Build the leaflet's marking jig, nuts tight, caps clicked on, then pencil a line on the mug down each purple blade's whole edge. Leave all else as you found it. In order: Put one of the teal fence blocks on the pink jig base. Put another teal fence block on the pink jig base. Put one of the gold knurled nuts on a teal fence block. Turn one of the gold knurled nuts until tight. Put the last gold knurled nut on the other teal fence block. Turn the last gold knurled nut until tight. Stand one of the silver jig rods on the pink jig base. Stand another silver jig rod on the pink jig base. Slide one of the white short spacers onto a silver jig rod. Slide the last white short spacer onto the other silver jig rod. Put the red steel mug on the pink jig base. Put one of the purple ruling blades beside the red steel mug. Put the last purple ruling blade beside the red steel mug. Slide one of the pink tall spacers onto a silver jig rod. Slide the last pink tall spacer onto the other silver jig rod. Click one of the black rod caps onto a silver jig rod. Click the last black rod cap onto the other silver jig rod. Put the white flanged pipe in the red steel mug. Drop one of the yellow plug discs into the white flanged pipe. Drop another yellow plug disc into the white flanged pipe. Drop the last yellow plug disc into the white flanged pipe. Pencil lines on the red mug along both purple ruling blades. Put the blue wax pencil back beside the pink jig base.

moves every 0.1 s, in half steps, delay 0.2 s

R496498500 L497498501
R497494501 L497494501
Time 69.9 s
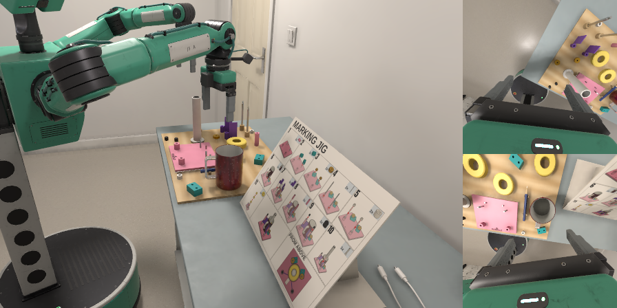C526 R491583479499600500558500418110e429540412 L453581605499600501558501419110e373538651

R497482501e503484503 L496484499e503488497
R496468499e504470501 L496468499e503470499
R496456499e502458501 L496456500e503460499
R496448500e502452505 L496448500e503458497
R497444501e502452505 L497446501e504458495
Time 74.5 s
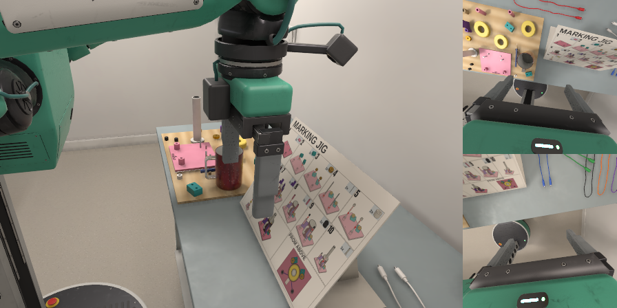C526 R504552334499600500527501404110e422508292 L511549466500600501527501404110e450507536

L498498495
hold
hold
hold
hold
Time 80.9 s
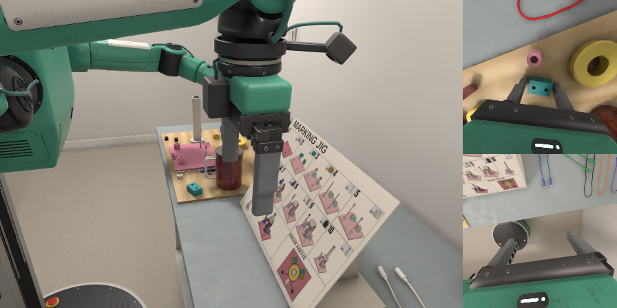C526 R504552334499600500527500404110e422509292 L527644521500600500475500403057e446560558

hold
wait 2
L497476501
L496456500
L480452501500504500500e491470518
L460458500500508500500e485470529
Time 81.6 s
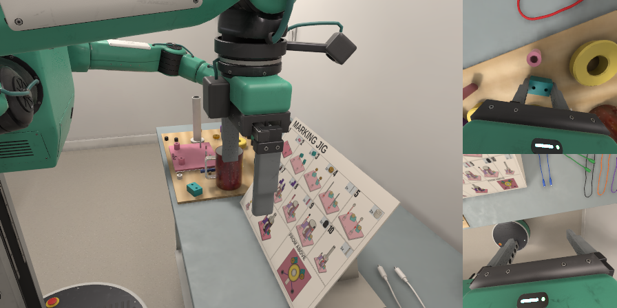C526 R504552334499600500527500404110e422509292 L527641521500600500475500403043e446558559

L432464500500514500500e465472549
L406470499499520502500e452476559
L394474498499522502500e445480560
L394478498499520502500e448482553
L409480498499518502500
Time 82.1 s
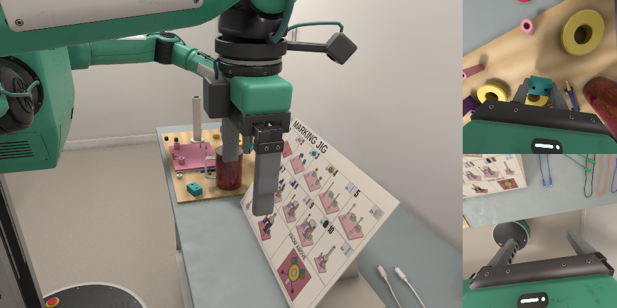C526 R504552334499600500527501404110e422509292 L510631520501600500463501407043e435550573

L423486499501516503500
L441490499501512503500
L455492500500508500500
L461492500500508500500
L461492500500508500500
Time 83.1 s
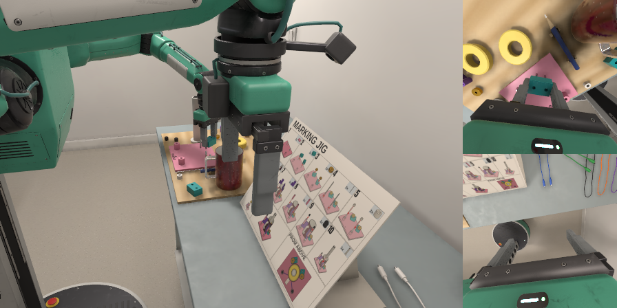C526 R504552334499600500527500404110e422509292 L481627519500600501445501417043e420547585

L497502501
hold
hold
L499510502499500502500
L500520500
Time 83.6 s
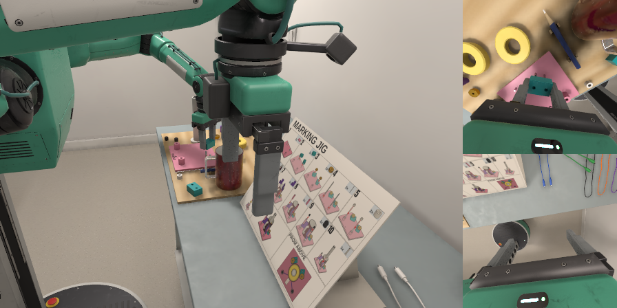C526 R504552334499600500527500404110e422509292 L481628519500600501445501417043e420547585

L500522500
L497522501
L497530501
L497536501
L497532501
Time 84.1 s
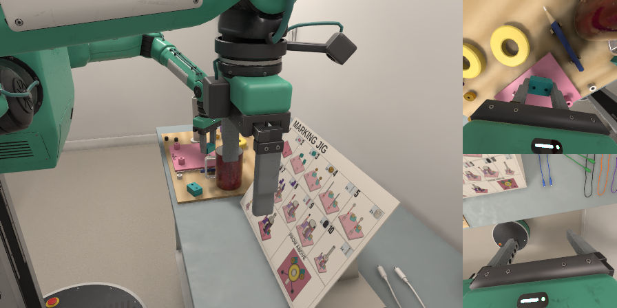C526 R504552334499600500527500404110e422509292 L481634519499600500445500417043e421551584

L497522501
L497510501
hold
hold
hold
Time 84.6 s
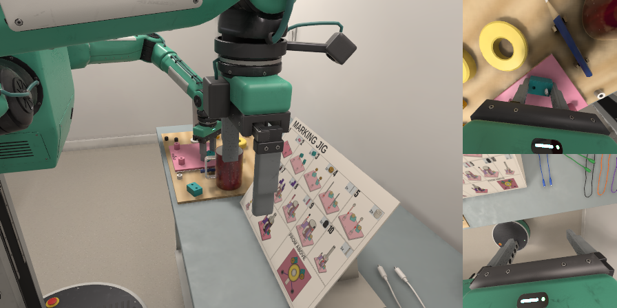C526 R504552334499600500527500404110e422509292 L481640519499600500445500417043e422554584

L497502501500500500513
hold
hold
hold
L497486501
L497466501
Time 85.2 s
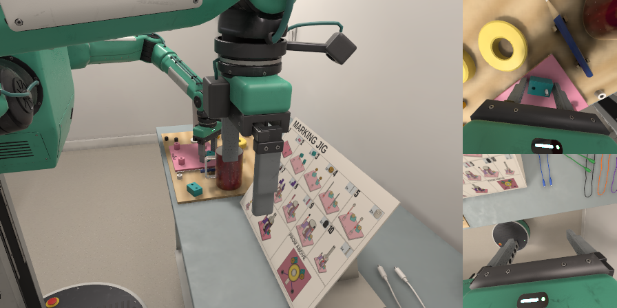C526 R504552334499600500527500404110e422509292 L481641519499600500445500417056e422554584

L494454498500498500500e499476502
L491452490499494497503e499472502
L482462478497484497500
L469476463498470495500
L465488457498466495500
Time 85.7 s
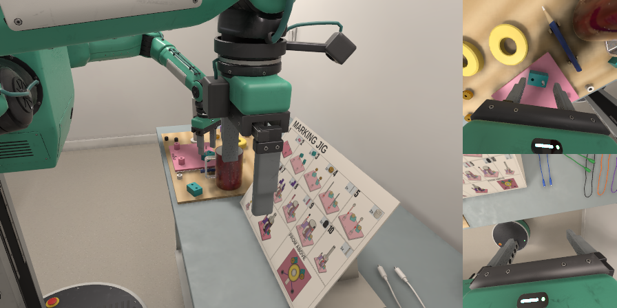C526 R504552334499600500527501404110e422509292 L479630516501600499450500413059e421549585

L470496461498470495500
L479500466498474495500
L482502470498478495500
L481504459498470493500
L479506437498454489500
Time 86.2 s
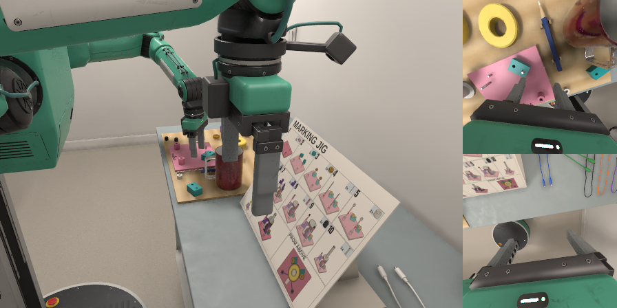C526 R504552334499600500527500404110e423509292 L472629506506600499476500403059e422550584

L484508417499440487500
L492510403501432485500e578534425
L501510402503432486500e583534411
L512508412503440486500e573534408
L514506430502452488500e557530417
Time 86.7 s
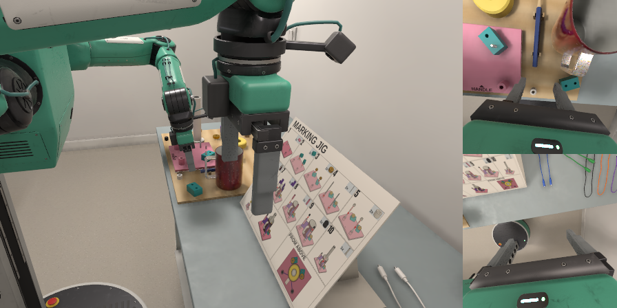C526 R504552334499600500527500404110e423509292 L470632483517598507530501405059e439558568

L513504449503462493500e543520433
L509502465502472494500
L505500476501484496500
L502500488501492498500
hold
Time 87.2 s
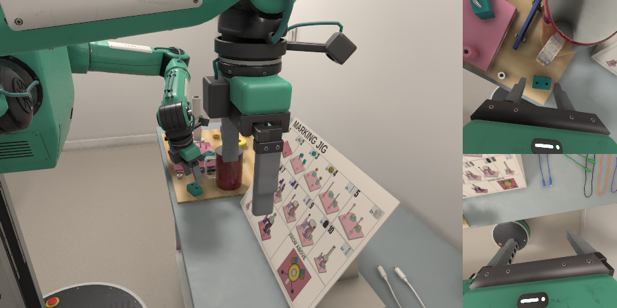C526 R504552334499600500527500404110e423508292 L474633469520597516559501420059e450563551

hold
L497498501
hold
L497506501
L497522501
L499534502
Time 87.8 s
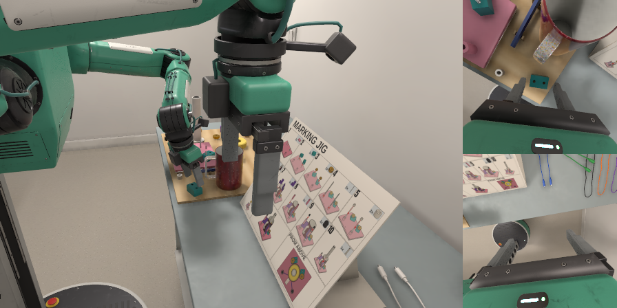C526 R504552334499600500527500404110e422509292 L474634469520597516560501420059e450564551

L499536502498500499500
L497528501
L497518503
L499508502
hold
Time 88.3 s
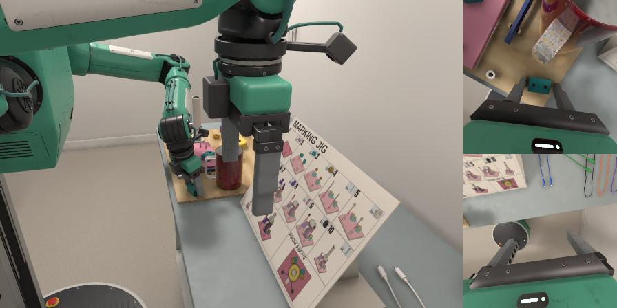C526 R504552334499600500527500404110e423509292 L474642469520597515560500420059e449569550

hold
L497498501500500500476
hold
hold
hold
hold
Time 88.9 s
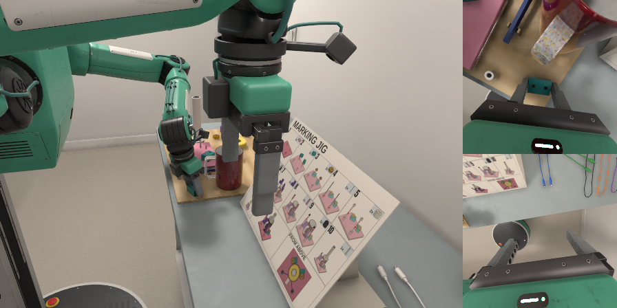C526 R504552334499600500527500404110e423509292 L474642469520597516560500420043e449569550

hold
L497476501501500498490e505484498
L496454505e504472506
L490454522500496500500e494474521
L482468542499492502500e481480538
L476478568500486500500e466486556
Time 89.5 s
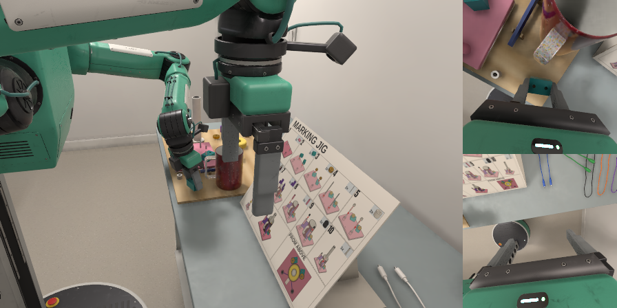C526 R504552334499600500527501404110e423509292 L473636471521597516561500421043e449565553

L473484584500484500500e456484567
L475484576500486500500
L481484561500488500500
L489486545500490500500
L494488538500492500500
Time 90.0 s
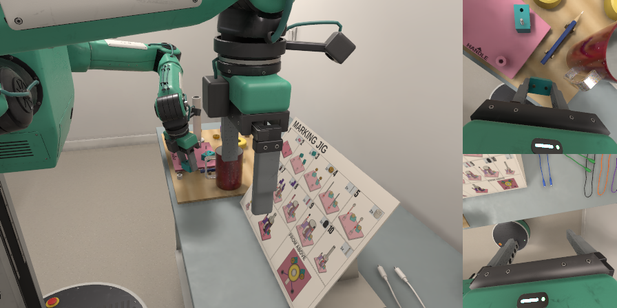C526 R504551335499600500527500404110e422509292 L467631489518597518571500429043e438561569

L495486554500490500500
L496486578500486500500e449478551
L499486604500480500500
L506488620502476501500
L514490621502476501500
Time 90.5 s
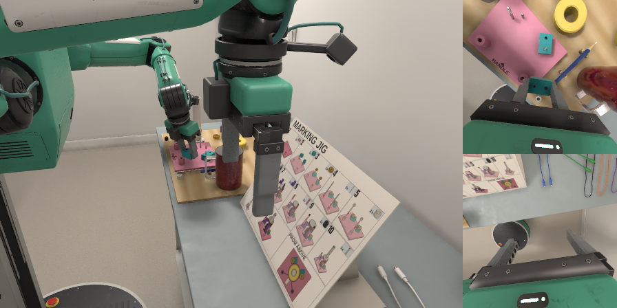C526 R504552334499600500527501404110e423509292 L467627508516597520579500439043e424557582

L521490615500478500500e433480541
L525490597500480500500
L524488578500484500500
L520492555501490498500
L514498537501494498500
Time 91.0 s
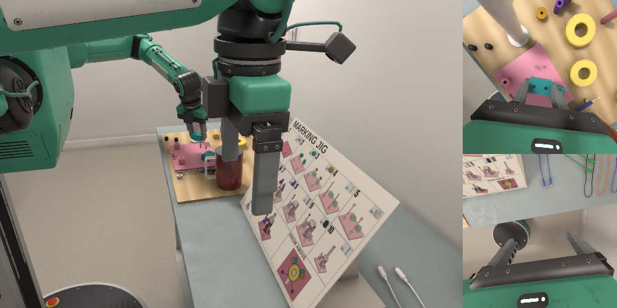C526 R504552334499600500527500404110e422509292 L473625536511597523590501455043e407553592

L507508520
L502514507500498500500
L498510499
hold
hold
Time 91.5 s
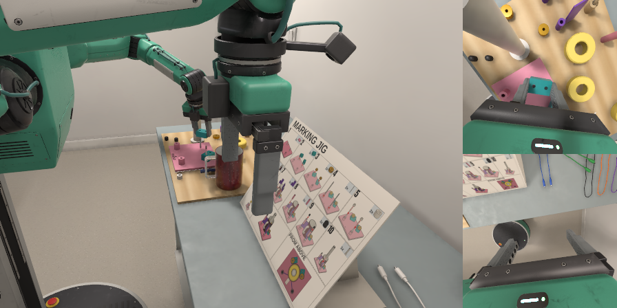C526 R504552334499600500527500404110e423509292 L475627541510597523591500459043e406553593

hold
L498510499
L499520497
L499522497
L498522499
L496530500e506508496
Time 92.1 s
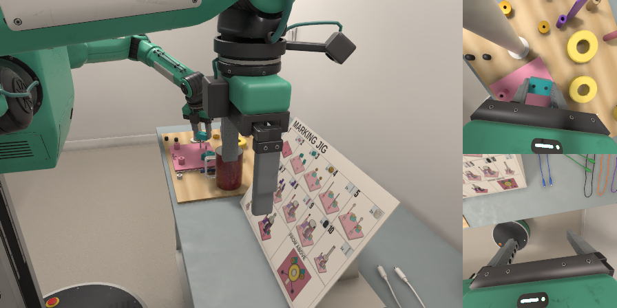C526 R504552334499600500527500404110e423509292 L475630540510597523591500458043e406555593

L496536499e508510495
L498534499
L496528499
L496512499
hold
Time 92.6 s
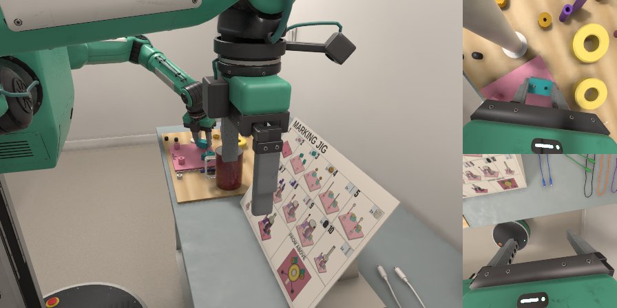C526 R504552334499600500527500404110e423509292 L475638541510597523591500459043e407558592

hold
hold
L496500499499500502513
hold
hold
hold
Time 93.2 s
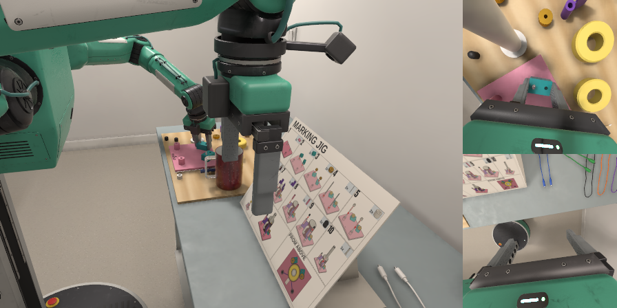C526 R504552334499600500527500404110e422509292 L475639540510597523591501459055e408558591

L499494502
L499474502
L497448501
L498416499
L497394501e490454509
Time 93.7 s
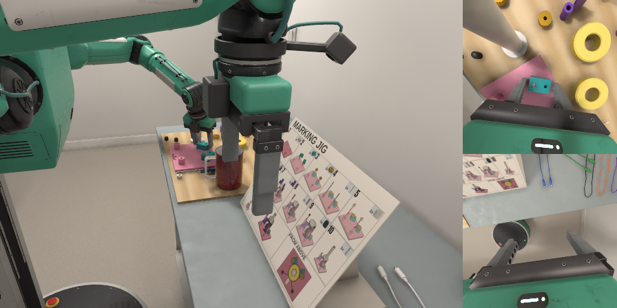C526 R504552334499600500527500404110e423509292 L475634540510597523591501459056e407556592

L497390501e490450509
L499398504500500500486e493456506
L506412524497504501500e482462508
L513424545494508504500
L516434566492512505500
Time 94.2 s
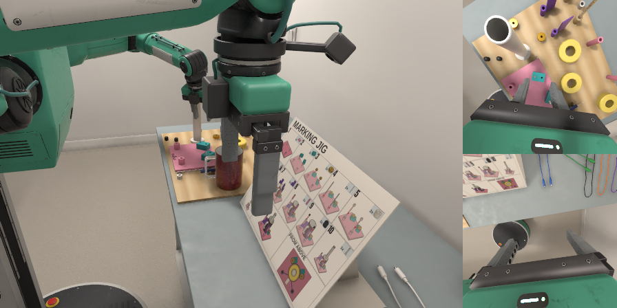C526 R504552334499600500527500404110e423509292 L476606542510597522590500457042e403544594

L515444578490516505500
L512466577490516505500
L504486568492514505500
L497496552494510504500
L493500540497508503500
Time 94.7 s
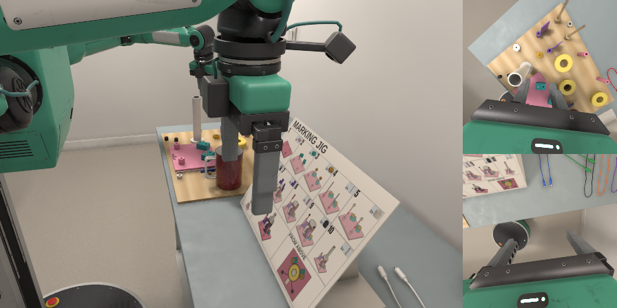C526 R504551335499600500527500404110e423509292 L480595561507599512584500446042e393541598

L490512539497508503500
L483530545494510504500e474508507
L475560555494512504500e469514508
L469584559493512506500e467522509
L460592560492512505500
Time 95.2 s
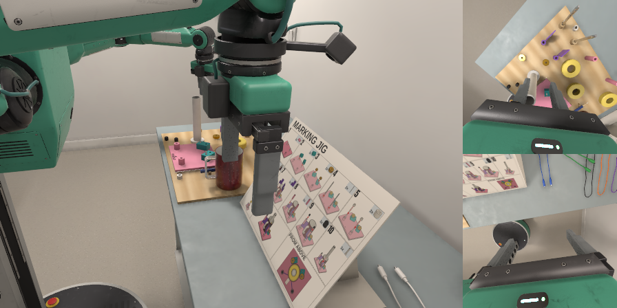C526 R504552334499600500527500404110e423509292 L477602574504600507578501438042e386544600

L455590556492514505500
L461584545494512504500
L473576532497508503500
L485568516
L494558504
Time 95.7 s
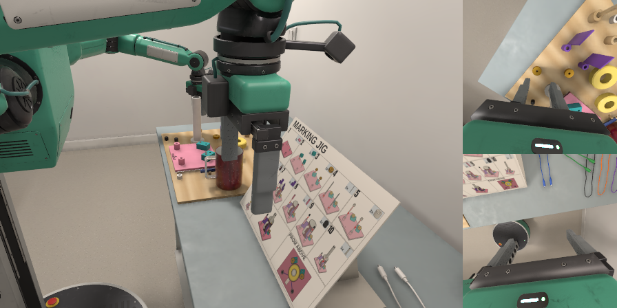C526 R504551335499600500527500404110e423509292 L467626587500600500571500430042e377551601

L498538499
L498522499
L498508499
hold
hold
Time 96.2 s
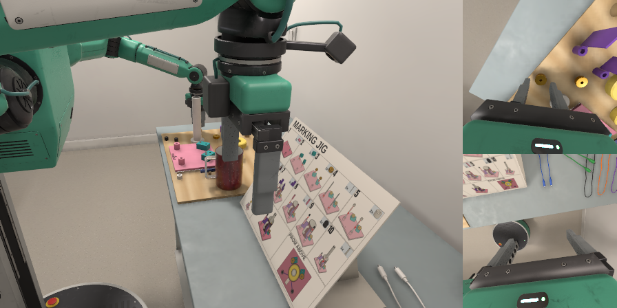C526 R504551335499600500527500404110e423509292 L466636588500600500571500429042e378554601

hold
hold
L499500497
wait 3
L499510497e509498499
L501524498
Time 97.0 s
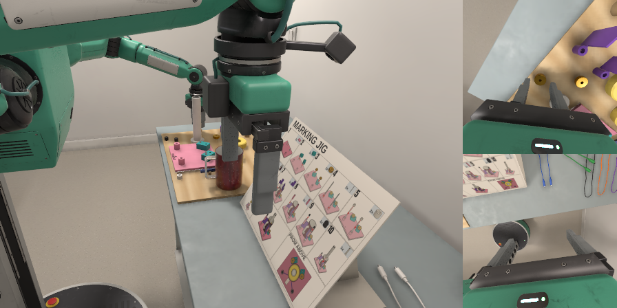C526 R504551335499600500527500404110e423509292 L467636587500600500571500429042e378554601

L501528498
L498526499
L496518499
L498510499
hold
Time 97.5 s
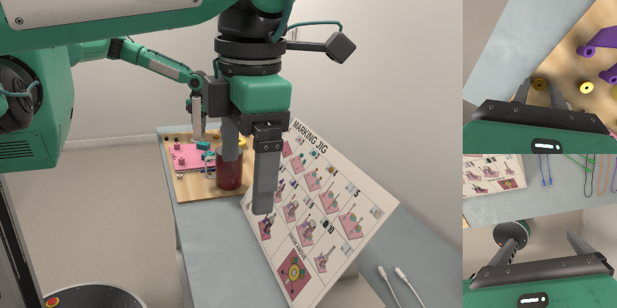C526 R504551335499600500527500404110e423509292 L467643587499600500571500430042e380555600

hold
L498498499500500500477
hold
hold
hold
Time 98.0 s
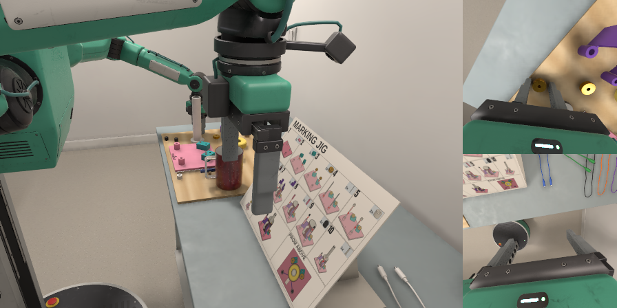C526 R504551335499600500527500404110e423509292 L467644587499600500571500430027e381555600

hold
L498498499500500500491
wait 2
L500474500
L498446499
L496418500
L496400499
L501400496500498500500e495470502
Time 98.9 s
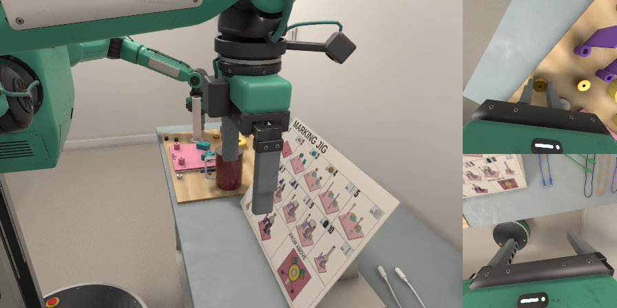C526 R504551335499600500527500404110e423509292 L467636587499600500571500429027e378553601

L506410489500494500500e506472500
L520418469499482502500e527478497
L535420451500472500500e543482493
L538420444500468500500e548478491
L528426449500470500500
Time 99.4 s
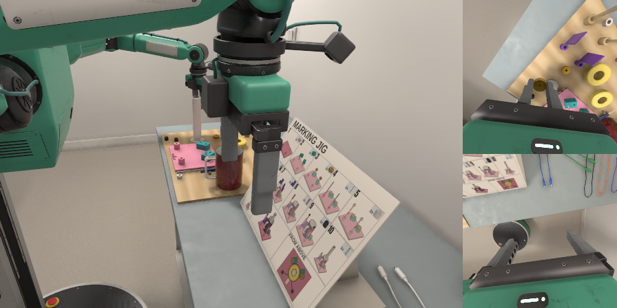C526 R504551335499600500527500404110e423509292 L470611582499600500578500437018e381546601

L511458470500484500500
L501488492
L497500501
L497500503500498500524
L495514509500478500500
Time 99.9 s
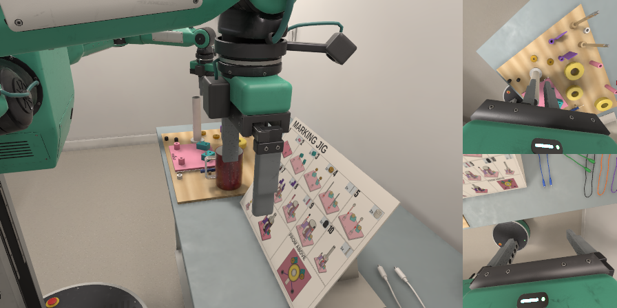C526 R504551334499600500527500404110e423509292 L476599574500600500587501451018e386543600

L489532517500452500500
L483548528500432500500
L481556533500420500500
L485562529500432500500
L491568518501456498500e496516500
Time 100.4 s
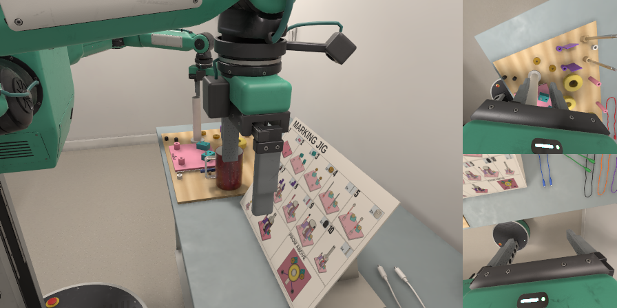C526 R504552334499600500527500404110e423509292 L473607578499600500599501489042e383546600

L495576507501478498500e507514498
L497580501
L498574499
L498560499
L498540499
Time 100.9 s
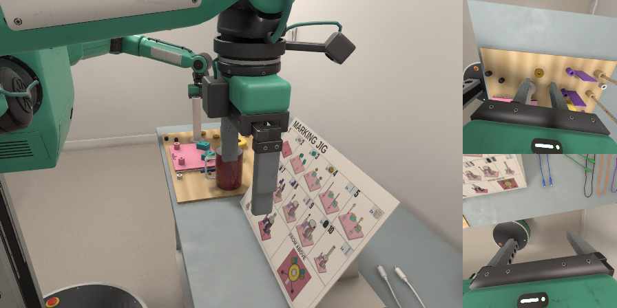C526 R504552334499600500527500404110e423509292 L472628581499600500598501518042e384552600

L498524499
L498510499
L498502499
hold
hold
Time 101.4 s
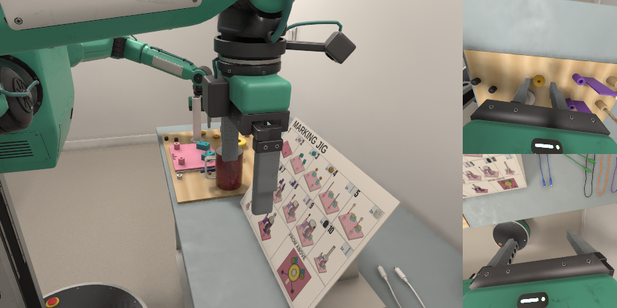C526 R504551335499600500527500404110e423509292 L472636581500600500598500518042e384554600

hold
hold
L497498501
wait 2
L499512497497492501500
L498524495497484501500
L498528495500488500500
L497524497500494500500
L498518499
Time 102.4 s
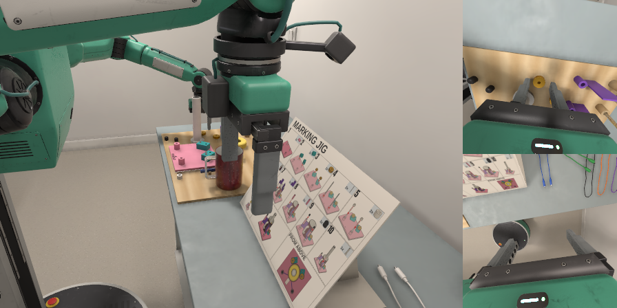C526 R504552335499600500527500404110e423509292 L472640581499600499597501525042e385556599

L497510501
hold
hold
L498498499500500500477
hold
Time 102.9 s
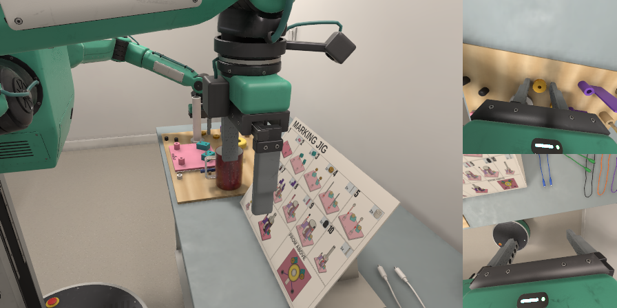C526 R504551335499600500527500404110e423509292 L471644581499600499597501526042e386557599

hold
hold
hold
L497498501501500498491
hold
hold
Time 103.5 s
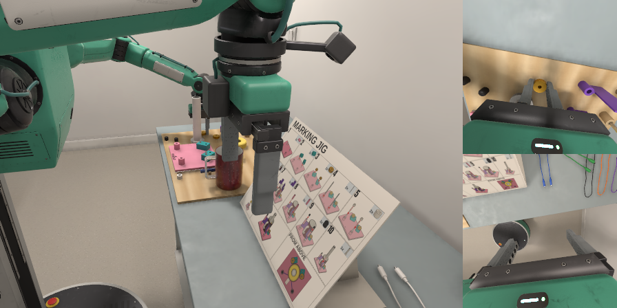C526 R504551335499600500527500404110e423509292 L471644581499600499597501526027e386557599

hold
L498476499
L498450499e499482502
L498420499e494468504
L498400499
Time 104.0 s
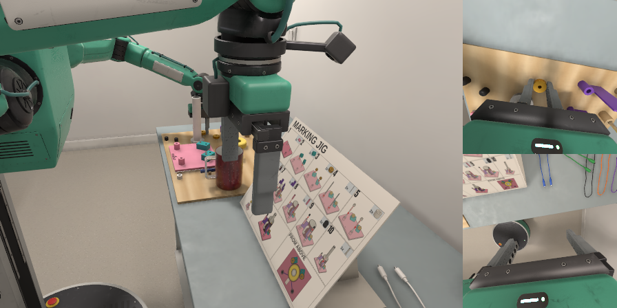C526 R504551335499600500527500404110e423509292 L471640581500600499597500526026e385555600

L498386499
L498384499499500502500
L498394499
L500406496
L511422483e521474495
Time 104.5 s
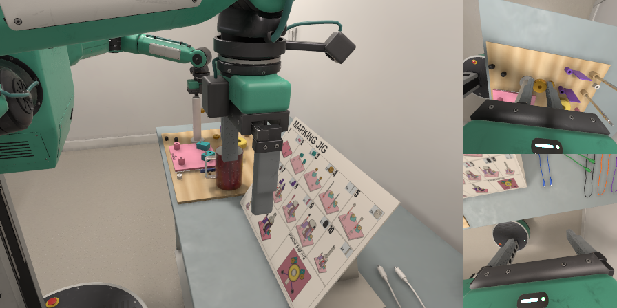C526 R504551335499600500527500404110e423509292 L472612581500600499597501526026e381547601

L523438466
L532458450
L533478440
L526488443
L514496452
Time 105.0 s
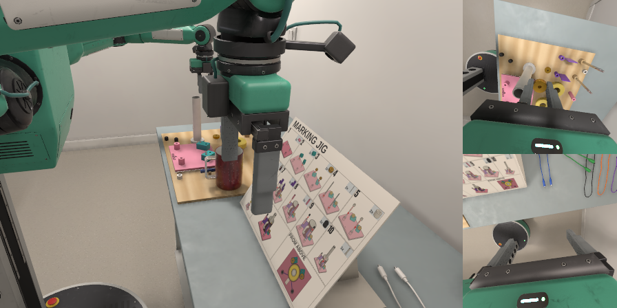C526 R504551335499600500527500404110e423509292 L477596572499600499596501526026e390542599

L504502461
L498508465
L496530460
L491556452e514516497
L479576443e511522498
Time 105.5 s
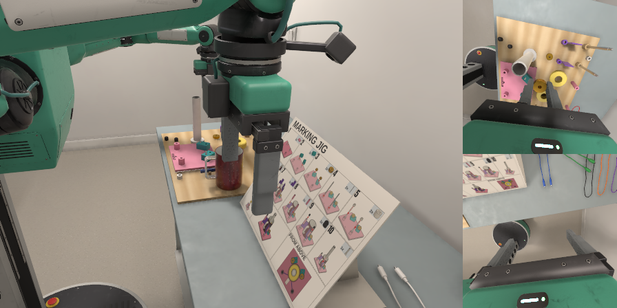C526 R504551335499600500527500404110e422509292 L480596560499600500596501526026e396543597

L469584439e510524497
L466578442
L471566453
L479558471
L490550488
